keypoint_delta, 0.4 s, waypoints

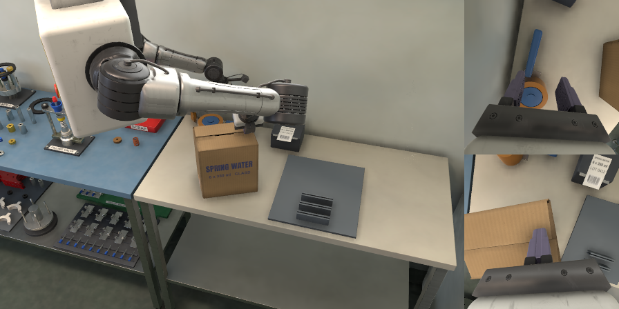R 23 929 1208, -7 88 46, 99 -1 16, 0. L -39 1024 1484, 32 95 -4, -19 2 -98, 56. Base. Camera 2039, -2 66 75, 100 3 0

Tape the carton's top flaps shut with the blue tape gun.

R500503499496499500505499502 L525524533474504493489507489 B500500500
